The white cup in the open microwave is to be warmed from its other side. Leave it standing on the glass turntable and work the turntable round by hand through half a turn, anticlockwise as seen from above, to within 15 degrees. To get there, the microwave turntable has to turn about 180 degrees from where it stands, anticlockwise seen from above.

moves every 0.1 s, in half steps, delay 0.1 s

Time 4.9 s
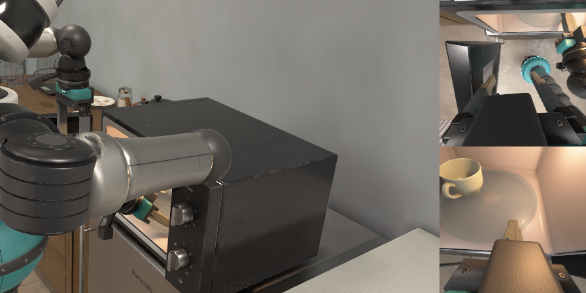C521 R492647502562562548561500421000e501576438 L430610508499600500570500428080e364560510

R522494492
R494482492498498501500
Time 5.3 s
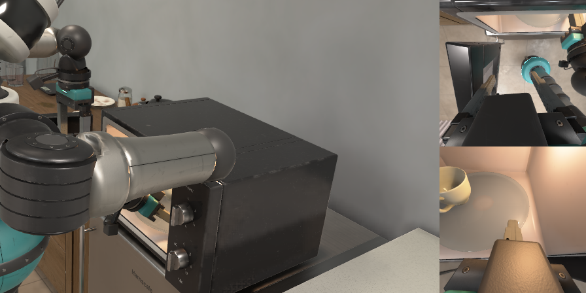C521 R494645500563563545558500418000e503575438 L430610509499600500570500428080e364560510

R421494523500462500500
R423496536500462500500
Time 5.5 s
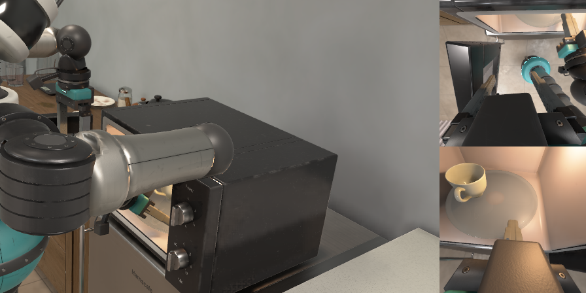C521 R486644502556563553568500427000e502573438 L430610509499600500570500428080e364560510

R430498550500462500500
R438498562500462500500
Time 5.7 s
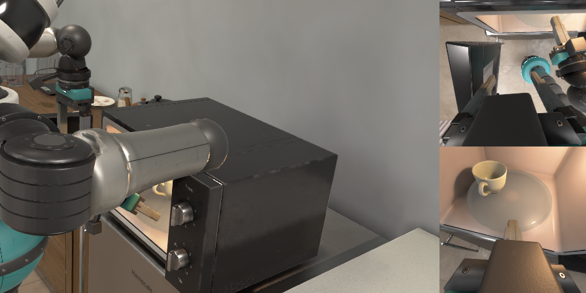C521 R477643506549563560578500437000e500572440 L430610509499600500570500428080e364560510

R448502570500462500500e486506507
R460502576500462500500e494512502
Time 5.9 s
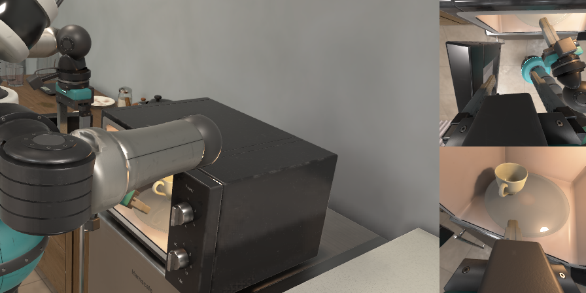C521 R471643514540563567586500449000e497572442 L430610509499600500570500428080e364560510

R478506581500460500500e495506503
R491508579500462500500
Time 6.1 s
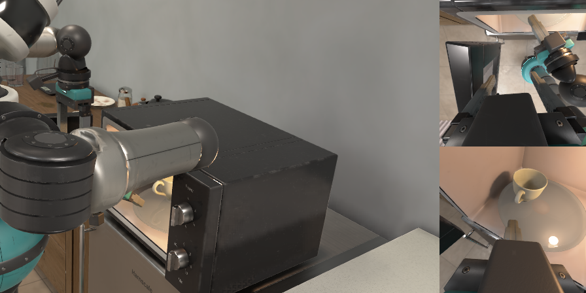C521 R467644522530563571592500462000e496573442 L430610508499600500570500428080e364560510

R503514557501474502500
R507522527501486502500
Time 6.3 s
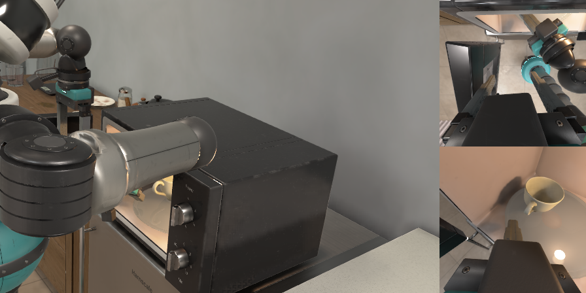C521 R467645530521563575597499474000e495573443 L430610509499600500570500428080e364561510

R505518494500502500500
R505508468500516500500
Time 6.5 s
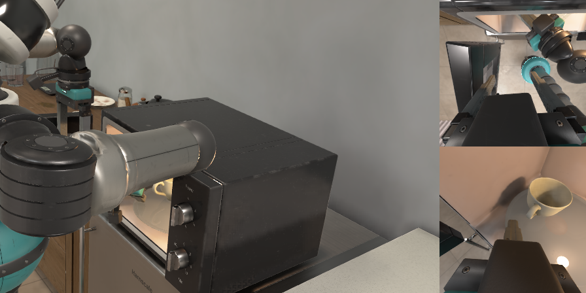C521 R468647532518563576597500477000e495575443 L430610509499600500570500428080e364561510

R510506447500524500500
R516506438498530501500
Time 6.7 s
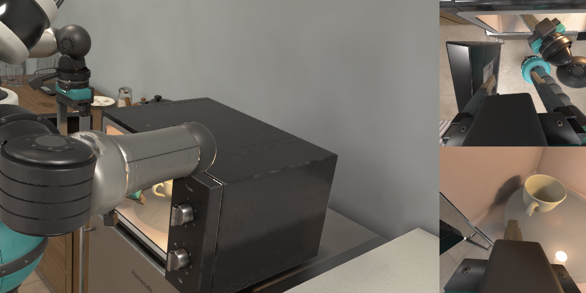C521 R468647528523562575596500470000e495575443 L430610509499600500570500428080e364561510

R526506436498534501500
R534506433498536501500e508500494
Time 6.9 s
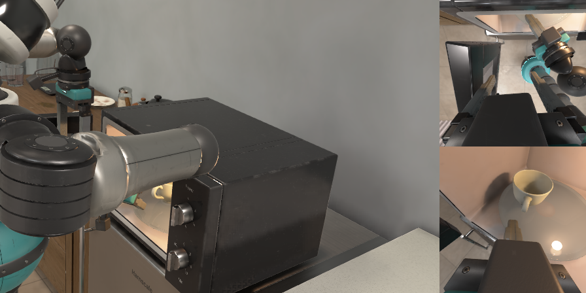C521 R469647521531562572592500460000e496576442 L430610509499600500570500428080e364561510

R547506434498538501500e508500494
R555506438498538501500
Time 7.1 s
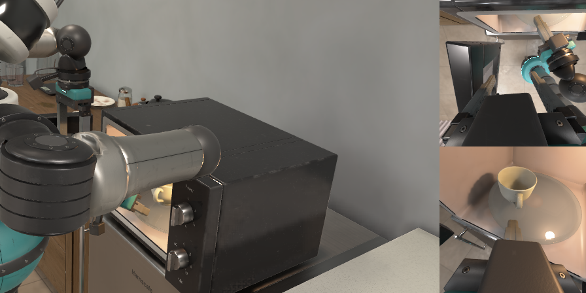C521 R473647514540562567586500449000e497576441 L430610509499600500570500428080e364561510

R563506447498538501500
R566506455498538501500
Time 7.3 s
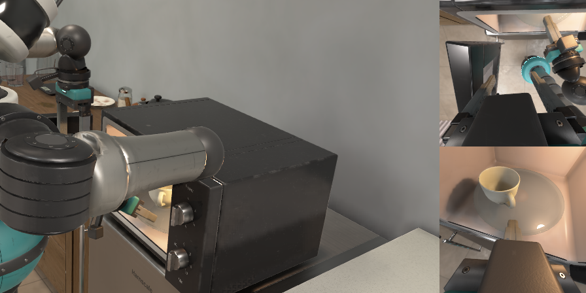C521 R479647508548562562578501438000e499576440 L430610509499600500570500428080e364560510

R567506466497536499500
R563506476498532501500
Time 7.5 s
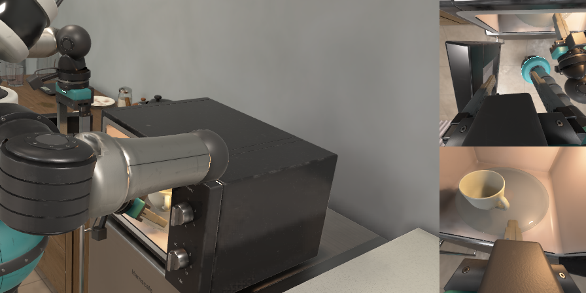C521 R486647504556562554569501428000e500576439 L430610508499600500570500428080e364560510

R557506485498528501500
R549506490498524501500
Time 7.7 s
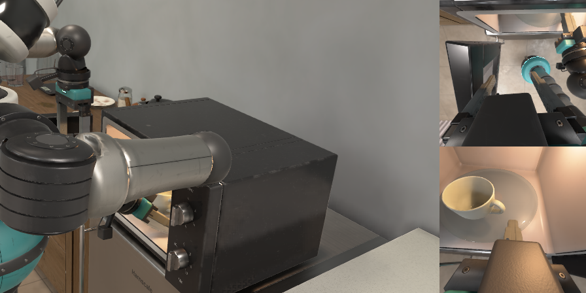C521 R492647502561563548561500421000e502577438 L430610508499600500570500428080e364560510

R528506495498514501500
hold
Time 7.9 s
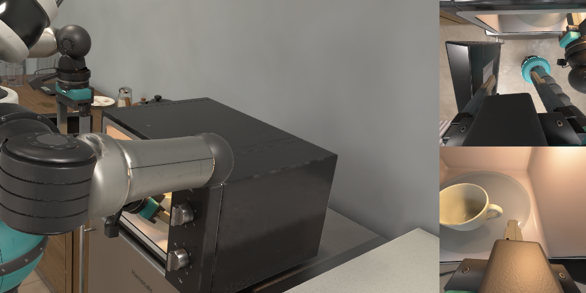C521 R496647501565563543555500417000e502577437 L430610508499600500570500428080e364560510

R502506496
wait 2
R501498494
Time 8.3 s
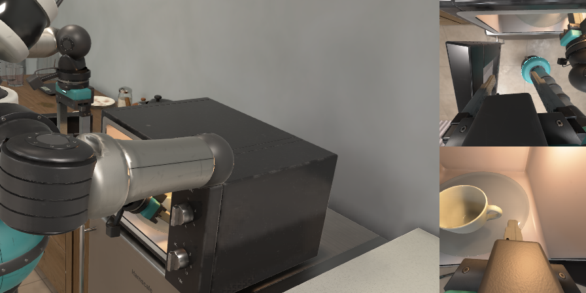C521 R497647501565563543555500416000e503577437 L430610509499600500570500428080e364560510

R497488492
R479478480498502501500
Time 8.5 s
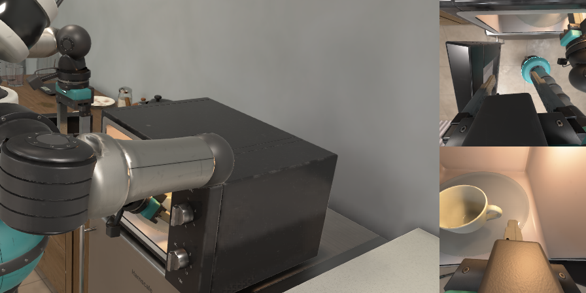C521 R497647501565563543555500416000e503577437 L430610509499600500570500428080e364560510

R460474467498502504540
R444470454498502504540e491476511
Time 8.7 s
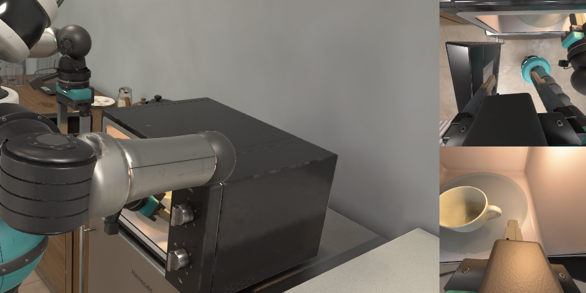C521 R495645499565564542554500416000e503576437 L430610509499600500570500428080e364560510

R435468445496502505540e481468518
R433470444496502505540e474458523
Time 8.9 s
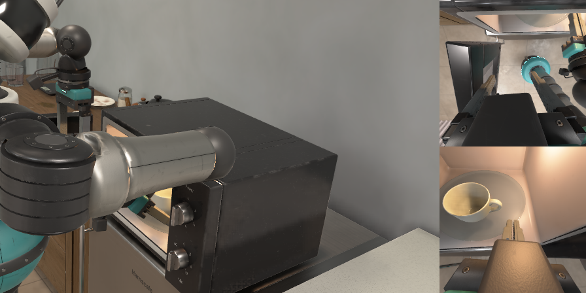C521 R489641495564565541554500416008e502573438 L430610509499600500570500428080e364560510

R440476449496502505540e475470520
R453484460495502503540e479486515
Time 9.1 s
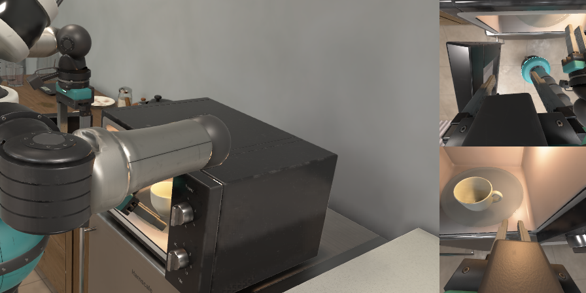C521 R481638489563567540554501416026e500569441 L430610509499600500570500428080e364560510

R466490472497502502540e482488512
R483496485498502501536e488488508
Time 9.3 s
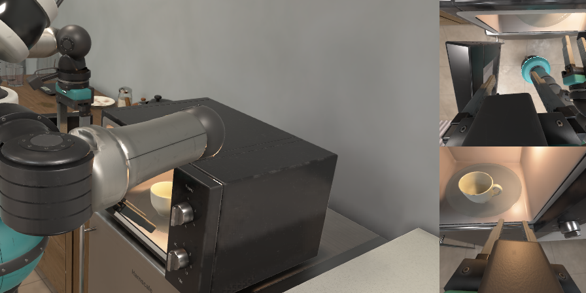C521 R476636484562568539553500415044e497567442 L430610509499600500570500428080e364560510

hold
hold
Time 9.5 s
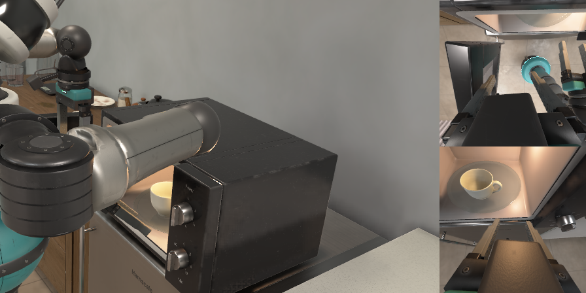C521 R474635482562569538553500415062e496566443 L430610509499600500570500428080e364561510

hold
hold
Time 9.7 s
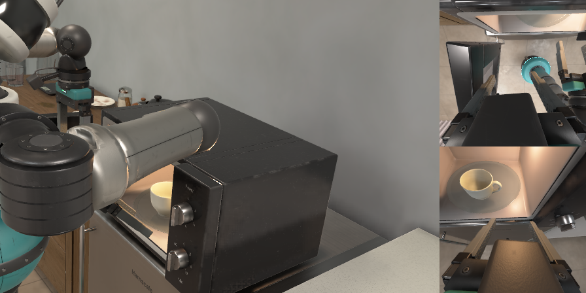C521 R474635482562569538553500415079e496566443 L430610509499600500570500428080e364560510

hold
hold
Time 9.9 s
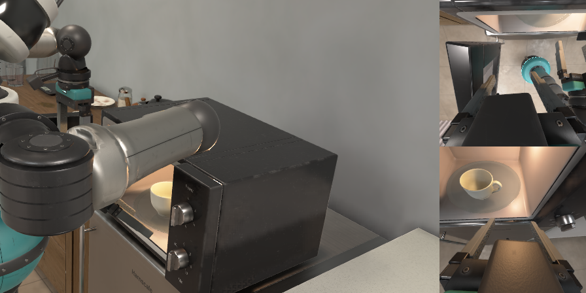C521 R474635482562569538553500415080e496566443 L430610509499600500570500428080e364560510

hold
hold
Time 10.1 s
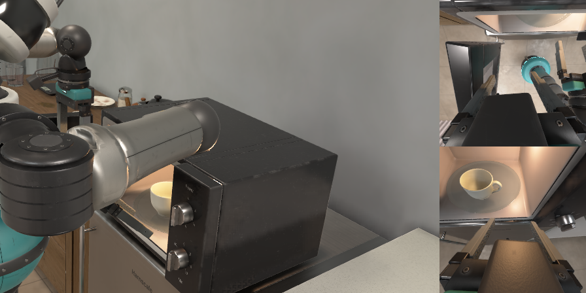C521 R474635482562569538553500415080e496566443 L430610509499600500570500428080e364560510

hold
hold
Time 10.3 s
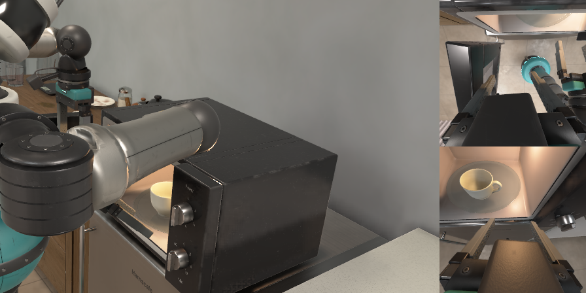C521 R474635482562569538553500415080e496566443 L430610509499600500570500428080e364560510

hold
hold
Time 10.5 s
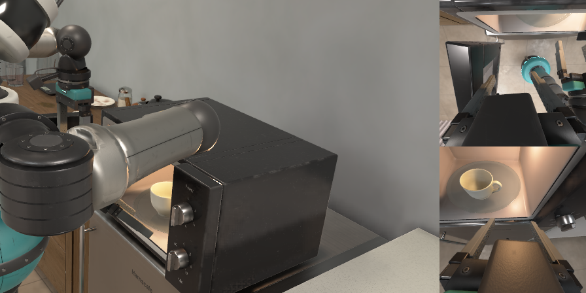C521 R474635482562569538553500415080e496566443 L430610509499600500570500428080e364560510

done
